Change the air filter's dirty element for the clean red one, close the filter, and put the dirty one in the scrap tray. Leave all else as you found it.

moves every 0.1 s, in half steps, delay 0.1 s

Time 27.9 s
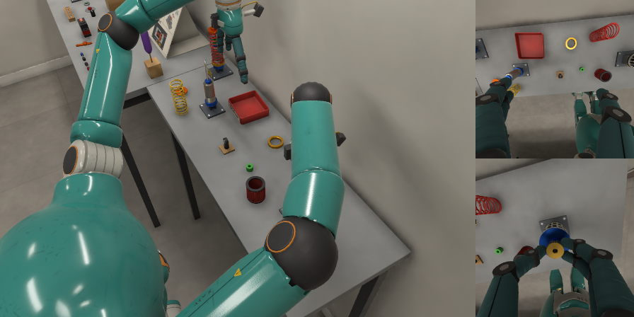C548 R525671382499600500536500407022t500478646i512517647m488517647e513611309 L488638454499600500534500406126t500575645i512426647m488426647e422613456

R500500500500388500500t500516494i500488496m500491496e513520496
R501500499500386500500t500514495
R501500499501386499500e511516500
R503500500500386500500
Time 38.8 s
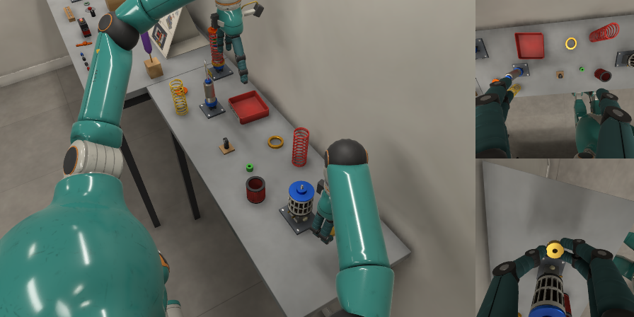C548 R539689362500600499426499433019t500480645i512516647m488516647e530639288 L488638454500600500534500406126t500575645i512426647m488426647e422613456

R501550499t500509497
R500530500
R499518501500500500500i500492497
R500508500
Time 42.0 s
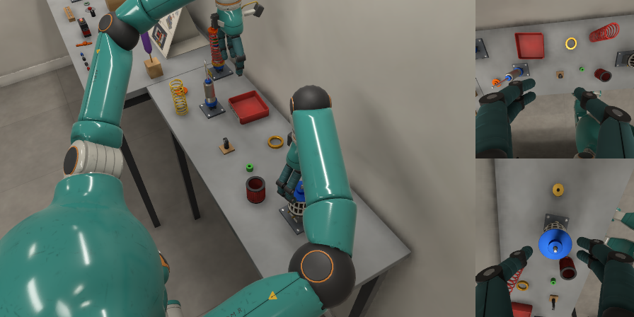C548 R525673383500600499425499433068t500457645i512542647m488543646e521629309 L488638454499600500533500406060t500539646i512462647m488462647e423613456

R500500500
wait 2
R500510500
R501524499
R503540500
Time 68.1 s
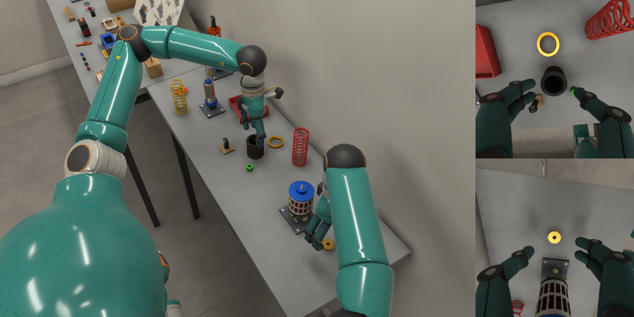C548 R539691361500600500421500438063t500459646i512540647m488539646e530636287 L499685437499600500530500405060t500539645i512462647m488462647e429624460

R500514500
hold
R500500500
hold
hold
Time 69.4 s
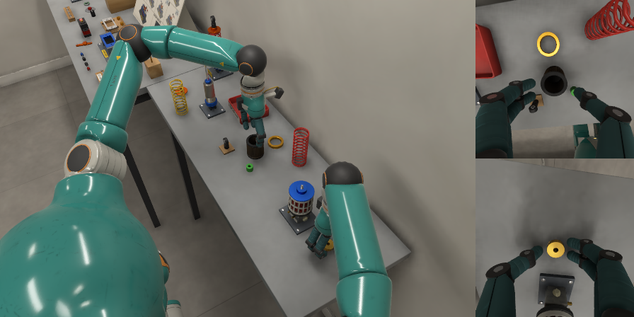C548 R539702361500600500421500438036t500473645i512526646m488527646e531642287 L499685437499600500530500405060t500539645i512462647m488462647e429624460

Rt500504499i500496499m500497499
Rt500498501i500501500m500501500
Rt500501501i500497501m500497501
Rt500503501i500497501
Ri500496500m500496500
Rt500504500i500495500m500495500
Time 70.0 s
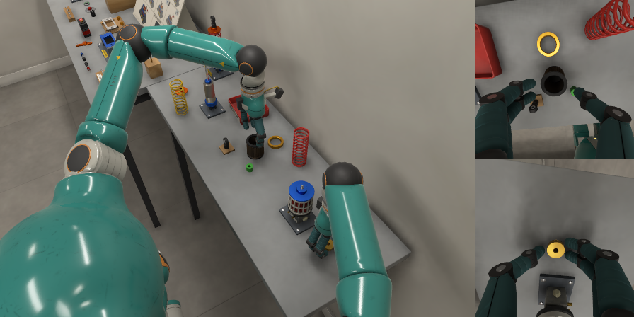C548 R539702362500600500421500438029t500477645i512522647m488523647e531642287 L499685437499600500530500405060t500539645i512462647m488462647e429624460

Rt500505500i500495500m500495500
Ri500495500m500495500
Rt500499500i500500499m500495500
Rt500502499i500498499m500499499
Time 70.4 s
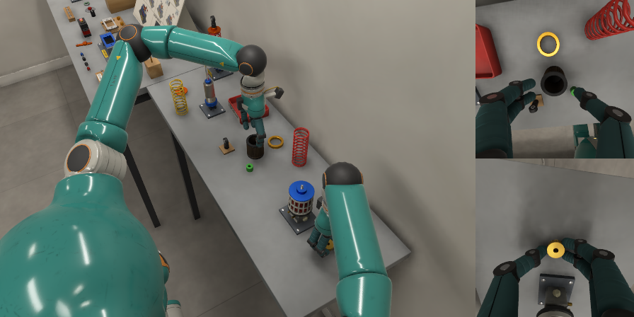C548 R539702362500600500421500438021t500480646i512519647m488518647e531642287 L499685437499600500530500405060t500539645i512462647m488462647e429624460

Rt500507497i500494498m500497498
Rt500512496i500491498m500494498
R500498500t500510497i500492498
R500488500
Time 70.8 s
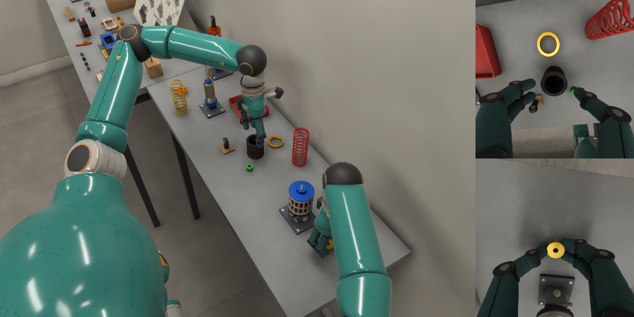C548 R539702362500600500421500438019t500481645i512518647m488517646e531642287 L499685437499600500530500405060t500539645i512462647m488462647e429624460

R500472500i500491497
R499446501500492500500m500494498e493466504
R497422503499482501500
R493406510500474500500
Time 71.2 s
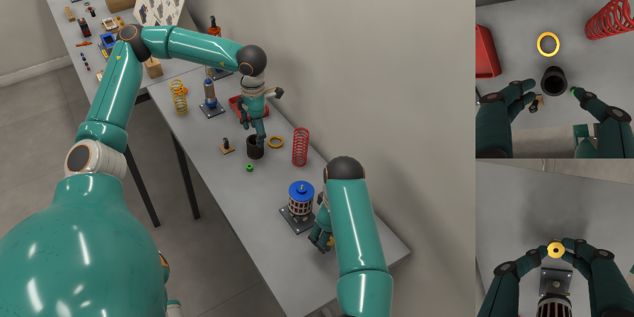C548 R539695362500600500423500436019t500482645i512518647m488517646e530638287 L499685437499600500530500405060t500539645i512462647m488462647e429624460

R486402521500468500500
R477404534500464500500
R467416547499462499500
R458436561499464499500e469462567
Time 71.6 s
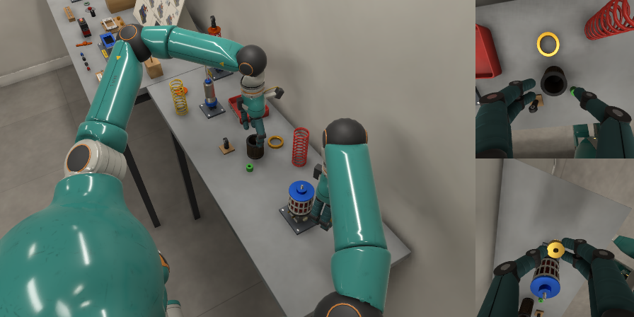C548 R536674366499600500440500420018t500482645i512518647m488517646e527630293 L499685437499600500530500405060t500539645i512462647m488462647e429624460

R452458569500468500500
R458482561500478500500
R468500545500486500500
R483512523500492500500
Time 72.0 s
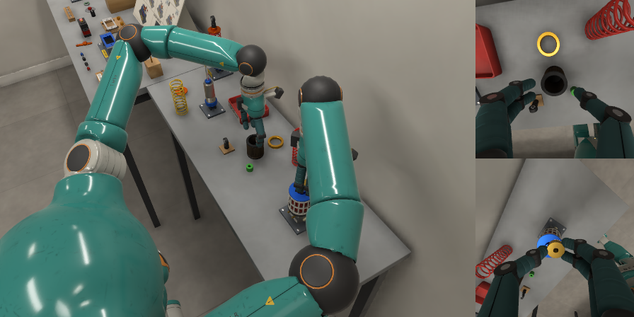C548 R527665379500600499460499408018t500482645i512518647m488517646e520624307 L499685437499600500530500405060t500539645i512462647m488462647e429624460

R494518508500496500500
R499514501
R500506500
hold
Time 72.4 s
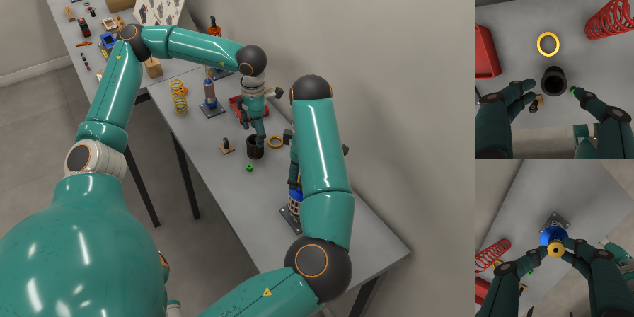C548 R524667383500600499464499407018t500482645i512518647m488517646e520626310 L499685437499600500530500405060t500539645i512462647m488462647e429624460

hold
hold
R501504501500496500500
R503508503500492500500
R501510504500488500500
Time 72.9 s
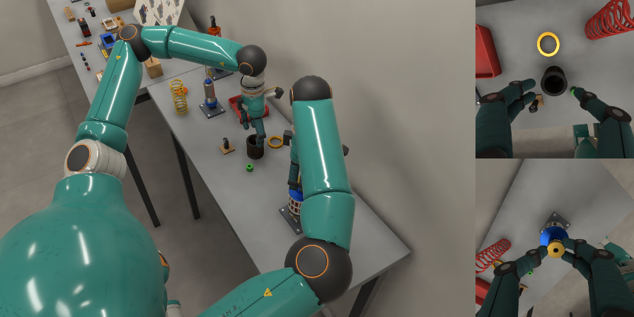C548 R525668383500600499465499406018t500482645i512518647m488517646e520626310 L499685437499600500530500405060t500539645i512462647m488462647e429624460

R499510501500488500500
R500510500500488500500
R501508499500490500500
R500506500
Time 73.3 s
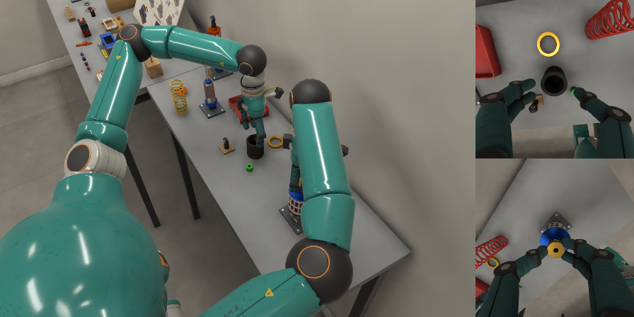C548 R525670383500600499473499404018t500482645i512518647m488517646e520628310 L499685437499600500530500405060t500539645i512462647m488462647e429624460

hold
hold
Rt500510497m500493498
R503500500500502500500i500490497m500493497
R503500500500514500500t500512496i500489497m500491497
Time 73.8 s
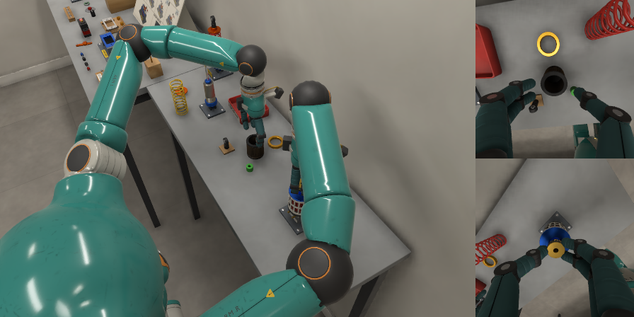C548 R525671383500600499475499403018t500482645i512518647m488517646e521628310 L499685437499600500530500405060t500539645i512462647m488462647e429624460

R503500500500534500500t500513495i500488496m500490496e497492494
R503500500500570500500
R501500499500600500500e496486496
R501500499501614499500
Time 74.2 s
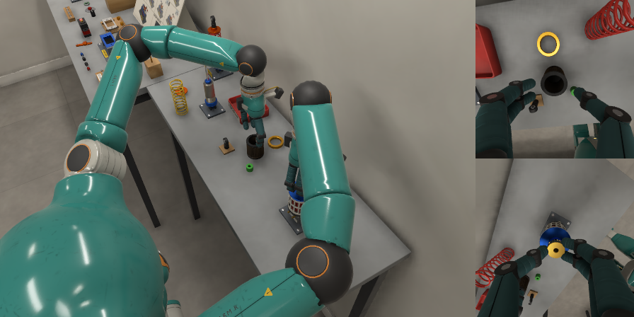C548 R525671383499600499441499420018t500482645i512518647m488517646e520627310 L499685437499600500530500405060t500539645i512462647m488462647e429624460

R500500500501616499500e496484496
R500500500500616500500
R500500500501616501500e494484497
R500500500501614501500
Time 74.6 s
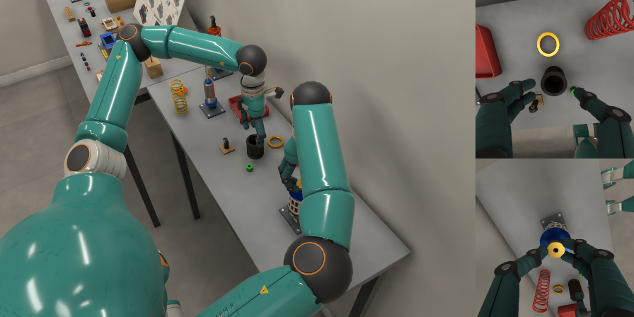C548 R525671383500600499400500494018t500482645i512518647m488516646e519624309 L499685437499600500530500405060t500539645i512462647m488462647e429624460

R499498501500614500500
R499498501500616500500e492482500
R499500501500616500500
R499500501500616500500e489478500
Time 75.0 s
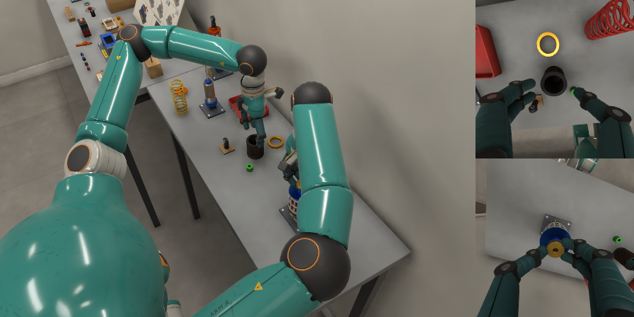C548 R525671382500600499431500573018t500482645i512518647m488516646e518621308 L499685437499600500530500405060t500539645i512462647m488462647e429624460

R497498503500614500500
R497498503500616500500
R497500503503616500500e490480498
R498500504501616499500m500493497
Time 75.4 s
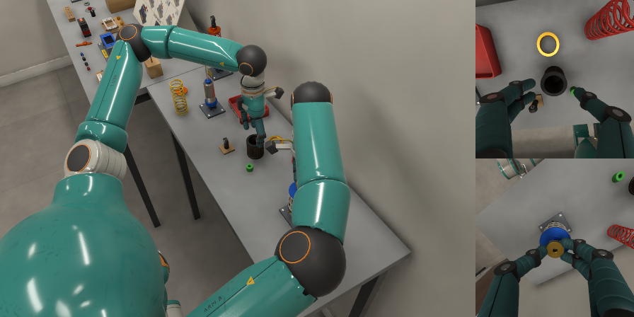C548 R525671382500600499512501599018t500481646i512517646m488515646e516617309 L499685437499600500530500405060t500539645i512462647m488462647e429624460

R498498504500614500500e484478504
R498498504500614500500
R498500504501616499500e484478504
R498498504501616499500
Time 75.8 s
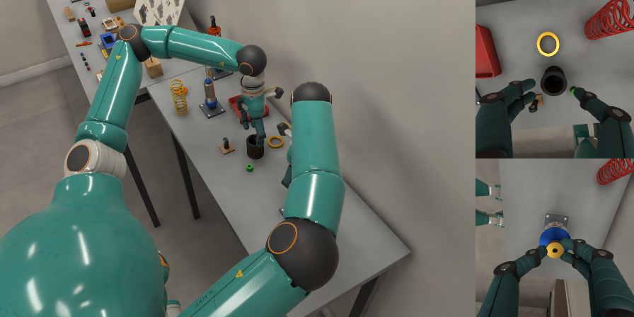C548 R525671382499600499584501555018t500481646i512517646m488515646e513612309 L499685437499600500530500405060t500539645i512462647m488462647e429624460

R500498506501616499500e483480505
R500500506501614499500e479476506
R500498506501614499500
R501498504500614500500t500515494e493494504
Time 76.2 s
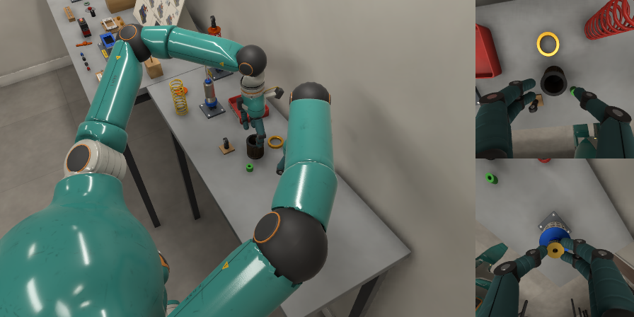C548 R525671382500600499596500471018t500481645i512517646m488516646e509608309 L499685437499600500530500405060t500539645i512462647m488462647e429624460

R501500504500612500500
R501500504500610500500e497498503
R503498503501606499500
R501498501501572499500
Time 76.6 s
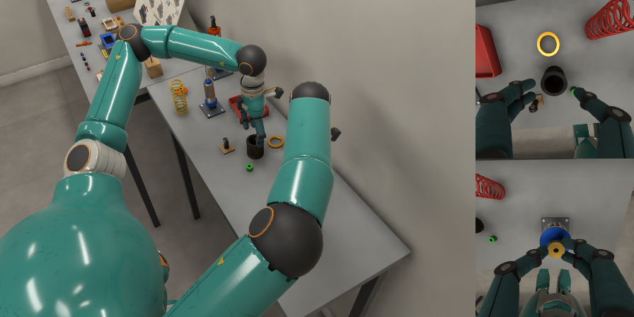C548 R524671383499600499542500409018t500482645i512518647m488517646e508606310 L499685437499600500530500405060t500539645i512462647m488462647e429624460

R501498501500528500500
hold
R501498501500500500500
Rt500511496i500489497m500492498
Rt500505498i500495498m500497499
R501500501500498500500t500499500i500501500m500501500
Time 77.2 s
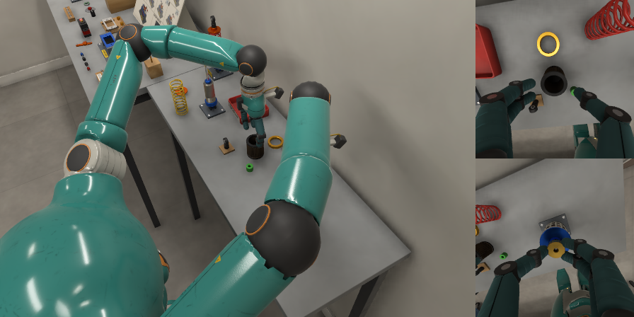C548 R525671383500600499520499402018t500482645i512518647m488517646e507605310 L499685437499600500530500405060t500539645i512462647m488462647e429624460

R501500499500490500500t500498500i500502500m500502500
R501500499500476500500t500497500i500503500m500503500
R501500499500444500500t500497500i500503500m500503500e520522492
R500500500500408500500
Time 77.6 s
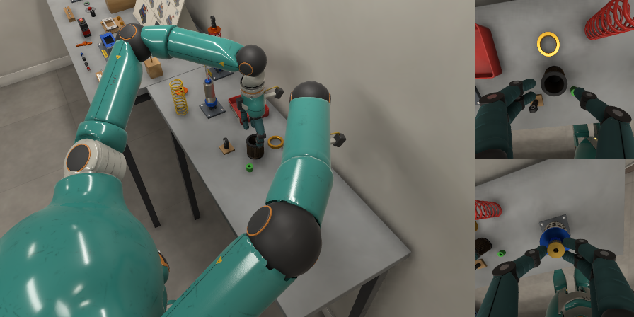C548 R525671383500600499529500404023t500480645i512521647m488519646e508606310 L499685437499600500530500405060t500539645i512462647m488462647e429624460

R500502500500390500500t500498500m500502500
R500500500500386500500t500498500e516518496
R501500499500388500500m500501500
R500500500500388500500m500501500
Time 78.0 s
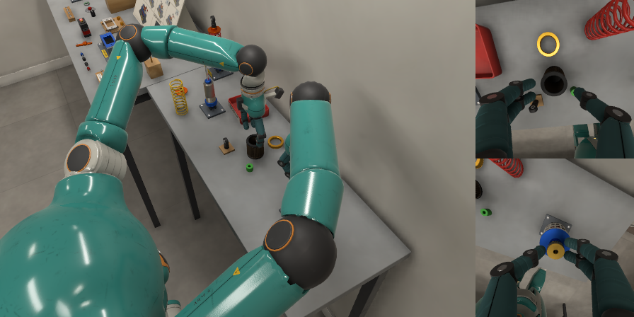C548 R525671383500600500587500451028t500477645i512523647m488522646e513612309 L499685437499600500530500405060t500539645i512462647m488462647e429624460

R500502500500386500500e513520499
R500500500500386500500
R500500500500386500500e510518499
R500502500500386500500
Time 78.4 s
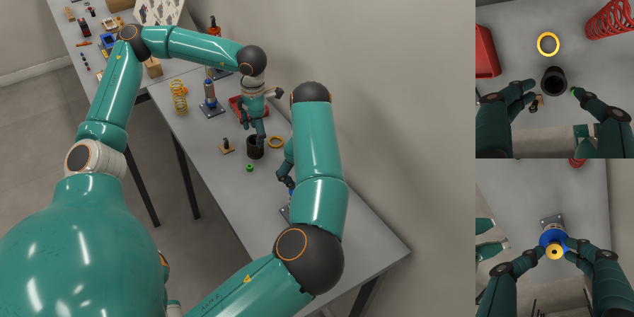C548 R525671383500600500594500535029t500476645i512523647m488523646e516616308 L499685437499600500530500405060t500539645i512462647m488462647e429624460

R500500500500386500500e508516500
R500500500500386500500e504508502
R500500500500386500500
R500502500499386499500e506512503
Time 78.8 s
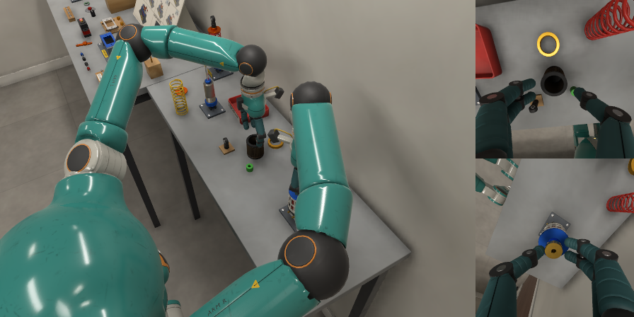C548 R525671383500600500534500594030t500476645i512523647m488523646e517619308 L499685437499600500530500405060t500539645i512462647m488462647e429624460

R500500500500386500500
R500498500500386500500
R500502500500386500500e506514503
R500500500500388500500
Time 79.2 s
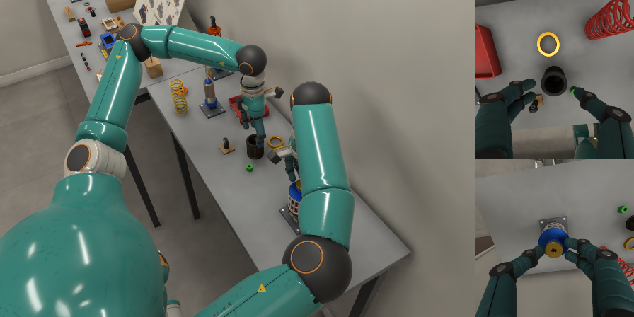C548 R525671383500600500450500587030t500476645i512523647m488523646e519623308 L499685437499600500530500405060t500539645i512462647m488462647e429624460

R500500500500388500500
R500500500499386499500e503512503
R500500500499386499500
R500500500500386500500e503508500
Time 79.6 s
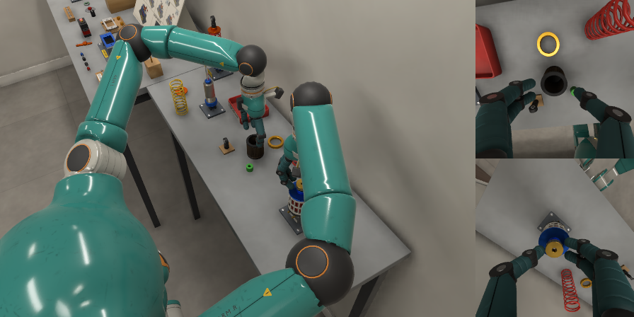C548 R525671383500600500402500519030t500476645i512523647m488523646e520626309 L499685437499600500530500405060t500539645i512462647m488462647e429624460

R500502500500386500500
R500500500500386500500
R500500500500386500500e504514504
R500500500500388500500
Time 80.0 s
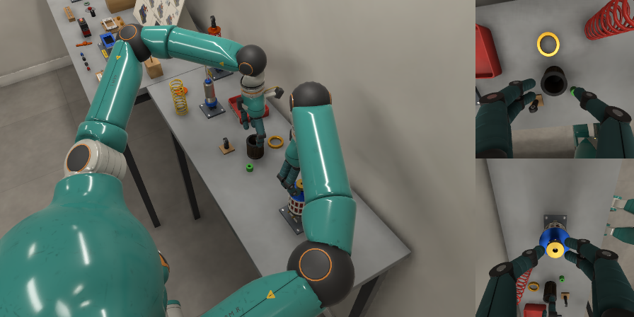C548 R525671383500600500422499438030t500476645i512523647m488523646e521629310 L499685437499600500530500405060t500539645i512462647m488462647e429624460

R500500500500426500500
R500502500500472500500
R500500500500494500500
hold
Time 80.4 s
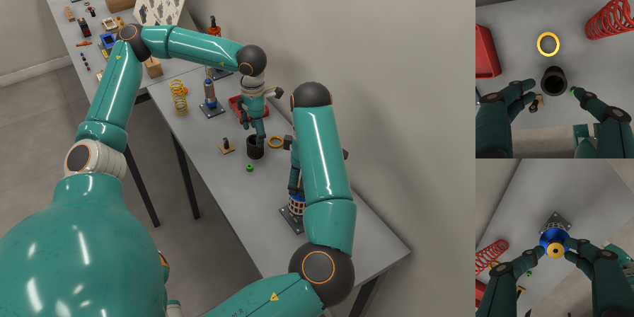C548 R525671383499600500466500406030t500476645i512523647m488523646e521631310 L499685437499600500530500405060t500539645i512462647m488462647e429624460

Rt500502500i500496499m500498500
Rt500505500i500494499m500495500
R500500500500502500500i500494500
R500500500500504500500t500505500i500495500m500495500
R500500500500506500500t500502500i500501500m500495500
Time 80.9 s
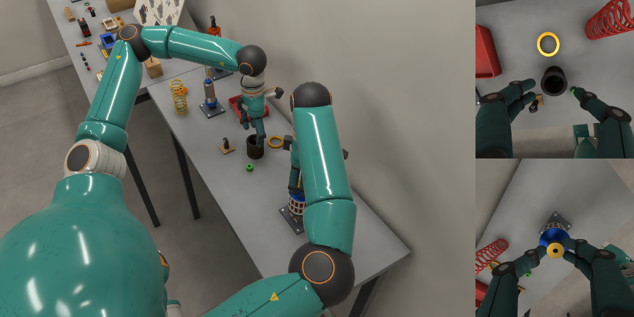C548 R525671383499600500466499406022t500480645i512519647m488519646e521631310 L499685437499600500530500405060t500539645i512462647m488462647e429624460

R500500500500516500500t500499500i500501500m500495500e499494499
R500500500500530500500t500502499i500497499m500499499
R500502500500560500500t500508497i500492498m500496498
R500502500500592500500t500510497i500491498m500495498e497490497
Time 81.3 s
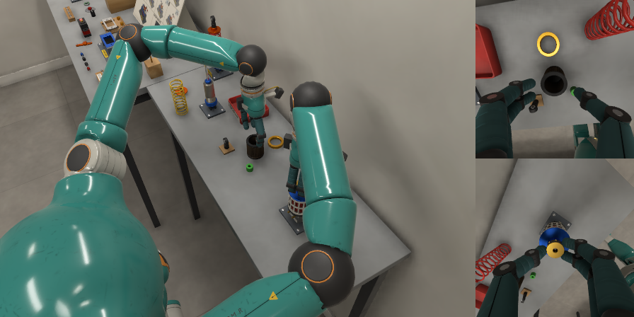C548 R525671383499600500454499411021t500480646i512519647m488517647e521630310 L499685437499600500530500405060t500539645i512462647m488462647e429624460

R500500500500608500500t500510497m500494498
R500500500500612500500t500511496i500491497m500493498e496486498
R500500500500612500500t500513496i500490497
R500500500500612500500t500514495i500489496m500492497e496486498
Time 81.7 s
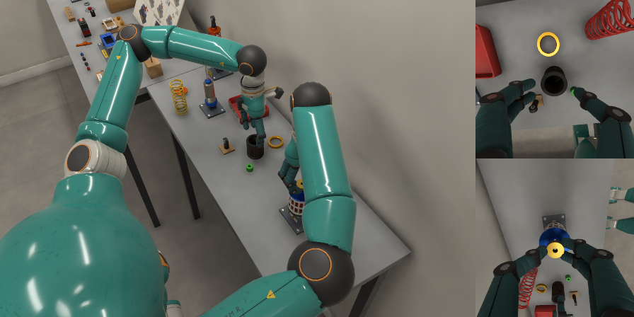C548 R525671383500600500405499468018t500481645i512518647m488516646e521627309 L499685437499600500530500405060t500539645i512462647m488462647e429624460

R500500500500614500500
R499500501500614500500t500513495e494486497
R499500501500612500500t500514494i500488496m500492497
R499500501500612500500i500489496e493484498
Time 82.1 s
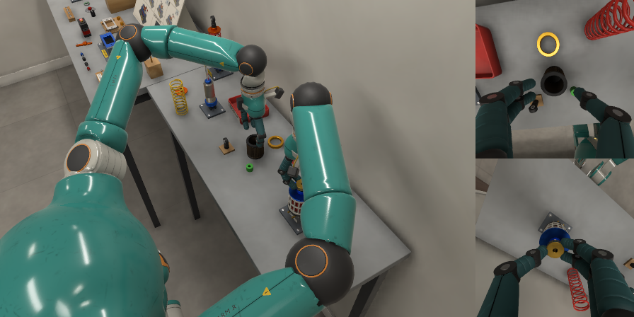C548 R525671383500600499413500550018t500481645i512517647m488515646e520625309 L499685437499600500530500405060t500539645i512462647m488462647e429624460

R499500501500614500500
R499500501500614500500e493484498
R497500503501612499500
R497500503501612499500e492482497
